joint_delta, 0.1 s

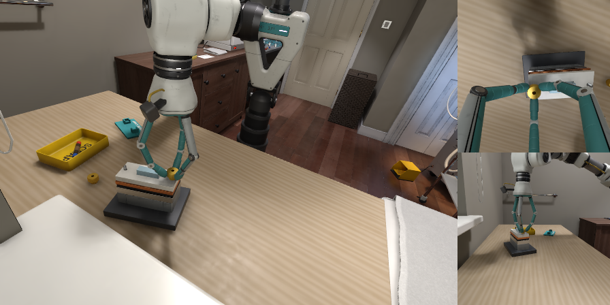R joints 123 7 -129 71 129 -69 159, 711 -32 895, 0 0 -100, -36 -93 0, 19, tips 0 -15 199, 14 8 199, -14 9 199. Torso joints 256. Base. Camera 1042 172 1214, -80 -22 -55, -35 93 14

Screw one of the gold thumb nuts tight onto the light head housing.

R494504511498489493449501t500499500i501500500m499500500 B500500500
